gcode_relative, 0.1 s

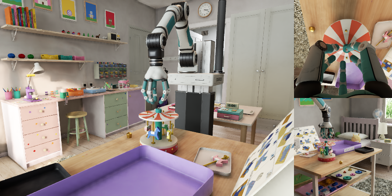R 632 108 224, 0 0 -100, 75 66 0, 43, tips 0 -29 146, 28 -9 146, 17 24 147, -18 24 147, -28 -9 147. Base. Camera 1311 545 362, -80 -58 -16, -58 81 -1

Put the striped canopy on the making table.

G91 G1 X-0.2 Y3.3 Z-0.3 A-0.1 B0.3 C-0.3 S43.6
